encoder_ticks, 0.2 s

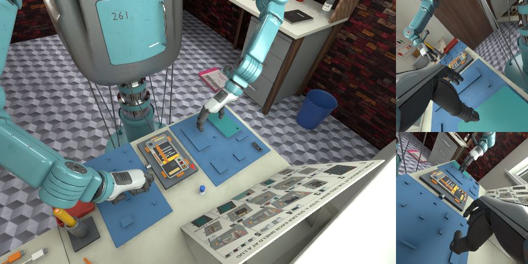R joints 49 40 -54 75 91 -65 -70, 489 -215 56, 0 0 -100, 9 100 0, 25, tips 16 19 106, 17 74 107, 7 44 74. L joints 72 48 -103 103 94 -32 -47, 387 133 53, 1 -2 -100, -4 100 -2, 84, tips 15 3 125, 22 -96 126, 4 -96 126. Torso joints 320. Base. Camera 761 -257 641, -47 42 -77, 58 81 9
2602,2505,1431,2899,3085,1308,1256,25,16,19,106,17,74,107,7,44,74,2863,2597,874,3215,3119,1688,1516,84,15,3,125,22,-96,126,4,-96,126,320,0,0,2048

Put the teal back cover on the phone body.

2602,2506,1431,2901,3085,1307,1258,25,16,19,106,16,74,107,7,44,74,2848,2656,888,3208,3192,1664,1409,84,15,3,125,22,-96,126,4,-96,126,319,0,0,2048
